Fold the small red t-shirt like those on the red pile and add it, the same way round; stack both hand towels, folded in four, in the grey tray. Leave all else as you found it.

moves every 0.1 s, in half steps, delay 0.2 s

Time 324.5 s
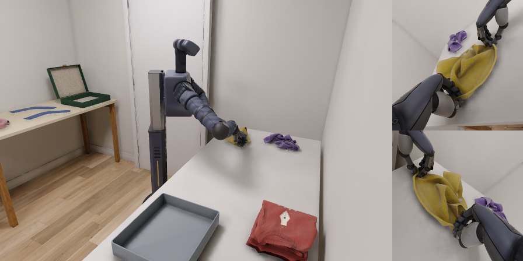C522 R578684652510599512566484574000t516545621i520559625m504559625r487556622l472558610e535621553 L556684703516599499402516511000t516456621i520442625m504442624r487446622l472443609e511627786

R501502502t502519491 Lm501507497
Ri499483493m500491496r500499500 Lt502479490i498518493r500501500
Rt502520490 Lm500508498l500501500
Lt502478489m500508497r500501500
Rl500499500 Lr500501500l501501500
R501500502 L502500499m501508497r500502500
R504488500500504500500 L505488502500498500500l500501500
R509472501500508500500 L508472503498494501500
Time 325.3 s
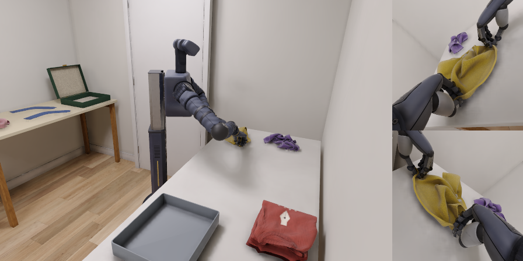C522 R578684652511598513565483574000t516545621i521559625m504559625r487553622l472555610e534621553 L556684703518598498402518511000t516456622i522443626m504443625r487448622l472446609e511627786

R513458499500508500500 L510458505500492500500t502477489i498518492
R511448496500510500500e511476496 L512450504500492500500m500508496
R512440493500516500500 L517442500500492500500
R513436490500520500500 L523434498500492500500i497518492e533482491
R516428487500522500500 L526426496500492500500l500501500e541478489
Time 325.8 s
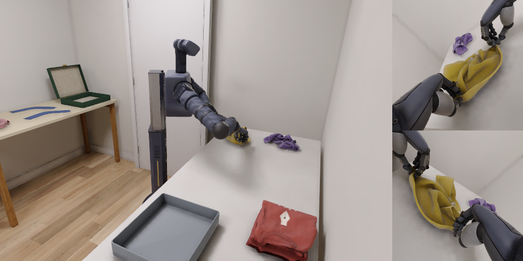C522 R581674651512599512571483568000t516545621i521559625m504559625r487553622l472555610e536617552 L559674704517598499402517505000t516455622i523443626m504443625r487449622l472447609e514625786

R516424485500522500500 L528424495500492500500e540480487
R509450490500514500500 L518452497e525488488
R503482497 L506482498500498500500e512494493
hold
hold
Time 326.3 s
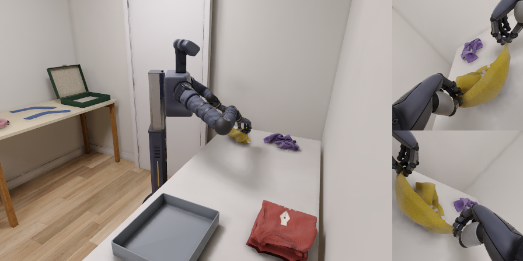C522 R584658648514598510581483556000t516545621i521559625m504559625r487553622l472555610e537613551 L565658703517599500401517499000t516455622i524443626m504443625r487449622l472448609e522621784

hold
hold
L500502500
hold
hold
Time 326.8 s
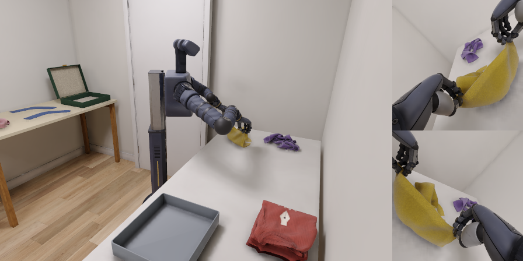C522 R584658648514598510581483556000t516545621i521559625m504559625r487553622l472555610e537613551 L565658703517598500402517499000t516455622i524443626m504443625r487449622l472448609e522621784

hold
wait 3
R504476494501506497500 L507476497501498497500
R508450488502512495500 L516450492500498496500
R509438484502514495500 L521438488500498496500
R508440482502514495500 L523440487500498494500
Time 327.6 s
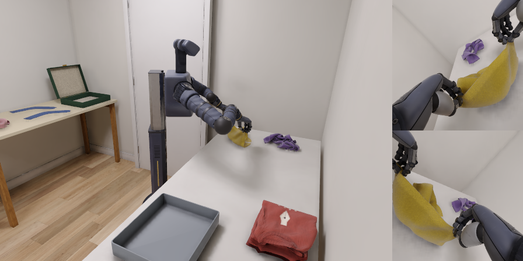C522 R585653647516598510583481552000t516545621i521559625m504559625r487553622l472555610e537611550 L566653703519598500402519498000t516455622i524443626m504443625r487449622l472448609e524620782

R510438481502514495500 L523440487500498494500
R510438481502514495500 L523438487502498493500e541476478
R509438479502514495500e501470491 L525438486502496493500e542472475
R508440477502514495500e501468491 L525438486
R510438477502514495500 L524438484500498494500
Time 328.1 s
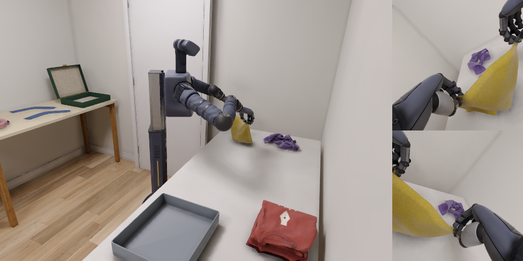C522 R588637642522597510588475541000t516545621i521559625m504559625r487553622l472555610e538605548 L573637699525597501403525496000t516455622i524443626m504443625r487449622l472448609e534615777

R512438476502514493500 L525438482501500491500
R511438474503514492500m501490496 L526438479501498491500
R511438472503514492500r500499500 L525438477501498491500
R510436470502514493500 L524438473501500491500e535456469
R512436470501514491500i499482493 L524436473501500491500e533434474
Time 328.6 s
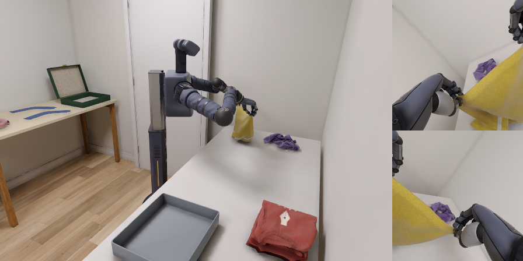C522 R591620635530595509591469528000t515546621i521560625m504559626r487553622l472555610e537598546 L580620694531595502405531495000t516455622i524443626m504443625r487449622l472448609e544608768

R510436470501514491500 L524436473499498492500e530420482
R508434471502514493500 L522434474499498492500e523412482
R508434471502512493500e499484496 L520432475501500491500e516408485
R508432471503510490500l500499500e493472492 L520432475501502491500e508410488
R506432472500510489500e493466492 L518432476501502491500e504422488
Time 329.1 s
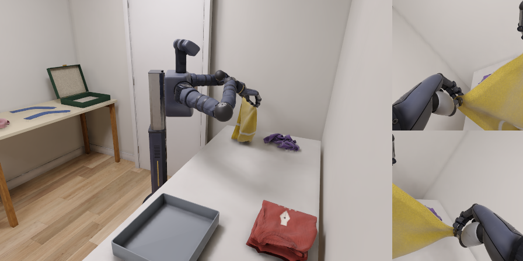C522 R594602627538592506591462516000t515546621i521559626m505559626r487552622l472555610e536592544 L586602687538592503408538494000t516455622i524443626m504443625r487449622l472448609e551586763

R504428473500510489500 L517428476500502489500e501428485
R505428474501508491500 L517428476498504490500e499442481
R505430474501508491500 L517430476499504492500e500454478
R503432475501510491500 L516432475501502491500e503462475
R502434473501510491500 L516434475500502489500e502464473
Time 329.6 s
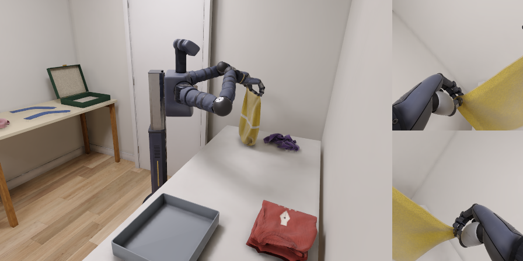C522 R596583620546589504588454508000t515546621i521559626m505559626r487552622l472554610e534584543 L592584680546589502411546497000t516455622i524443626m504443625r487449622l472448609e552569758

R503436475501508491500 L514436475501502491500
R503436475502506493500 L513436478499504492500
R502438478500504494500 L513438478500504494500
R502440478500504494500 L513442478500504494500
R502444478500504494500 L510442477500504494500
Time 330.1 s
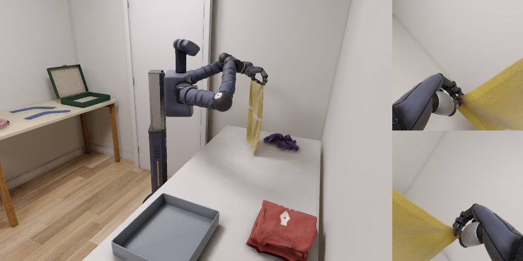C522 R597566613552585501585448502000t515546621i521559626m505559626r487552622l472554610e534578543 L596566674552585501415552499000t516455622i524443626m504443625r487449622l472448609e552560751

R501444476500506494500 L510444477500504494500
R499444477500506494500 L510444477500504494500
R498450479500504494500 L509450479500502494500e495472481
R500468489 L504468488
hold
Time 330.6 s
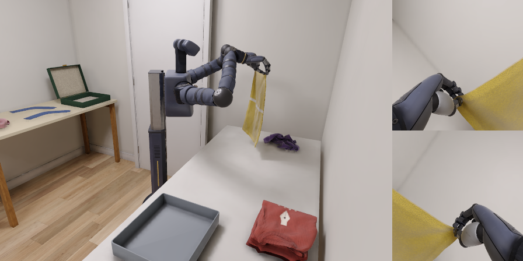C522 R597551607557582499582443498000t515546621i521559626m505559626r487552622l472554610e534573544 L599551667556583499417556502000t516455622i524443626m504443625r487449622l472448609e552553745

L500500500499502498500
hold
hold
hold
R497500499
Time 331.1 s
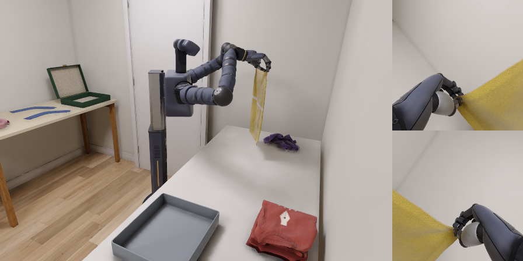C522 R598550606557582499582443498000t515546621i521559626m505559626r487552622l472554610e534573544 L599550667557582498418557502000t516454622i524443626m504443625r487449622l472448609e551552745

R497500499 L498498501
R497500499 L498498501
hold
R498500501
hold
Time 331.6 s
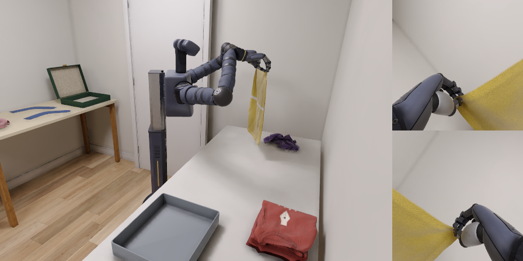C522 R597550606557582499582443498000t515546621i521559626m505559626r487552622l472554610e534573544 L599550667557582498418557502000t516454622i524443626m504443625r487449622l472448609e551552745

hold
hold
hold
hold
hold
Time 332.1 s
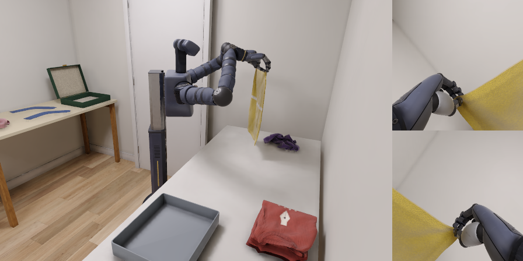C522 R597550606557582499582443498000t515546621i521559626m505559626r487552622l472554610e534573544 L599550667557582498418557502000t516454622i524443626m504443625r487449622l472448609e551552745

hold
hold
hold
B500500499
B500500495
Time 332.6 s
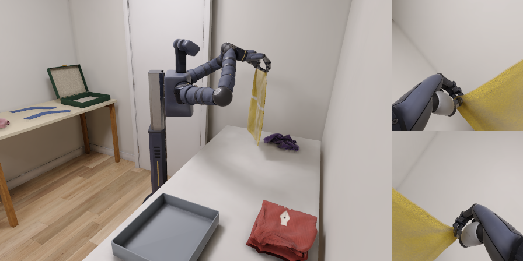C522 R597550606557582499582443498000t515546621i521559626m505559626r487552622l472554610e534573544 L599550667557582498418557502000t516454622i524443626m504443625r487449622l472448609e551552745

B500500486
B500500475
R499500496 B500500465
R498500494 L498500494 B500500457
B500500450
